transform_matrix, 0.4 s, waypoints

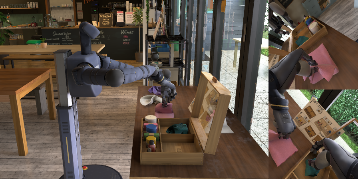R 582 -168 194, 1 0 -100, 94 34 1, 26, tips 15 26 124, 24 68 125, 6 67 125, -10 40 66, -22 40 60. L 571 9 83, 0 4 -100, -2 100 4, 2, tips 14 -35 126, 23 -51 126, 5 -53 126, -10 -43 56, -22 -42 51. Base. Camera 470 -1740 743, -6 95 -30, 100 6 -2
right matrix: -0.344 0.939 0.006 0.582 0.939 0.344 0.004 -0.168 0.001 0.007 -1.000 0.194; gripper: 0.026; thumb: 0.015 0.026 0.124; index: 0.024 0.068 0.125; middle: 0.006 0.067 0.125; ring: -0.010 0.040 0.066; little: -0.022 0.040 0.060
left matrix: -1.000 -0.023 0.000 0.571 -0.023 0.999 0.044 0.009 -0.001 0.044 -0.999 0.083; gripper: 0.002; thumb: 0.014 -0.035 0.126; index: 0.023 -0.051 0.126; middle: 0.005 -0.053 0.126; ring: -0.010 -0.043 0.056; little: -0.022 -0.042 0.051
base: 0.000 0.000 0.000

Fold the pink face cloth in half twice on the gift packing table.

right matrix: -0.344 0.939 0.006 0.582 0.939 0.344 0.004 -0.168 0.002 0.007 -1.000 0.194; thumb: 0.015 0.026 0.125; middle: 0.007 0.067 0.126; little: -0.021 0.040 0.060
left matrix: -0.999 -0.035 -0.004 0.570 -0.035 0.988 0.148 -0.026 -0.001 0.148 -0.989 0.075; gripper: 0.000; thumb: 0.017 -0.062 0.116; index: 0.020 -0.039 0.121; middle: 0.005 -0.041 0.120; ring: -0.010 -0.042 0.056; little: -0.021 -0.042 0.051
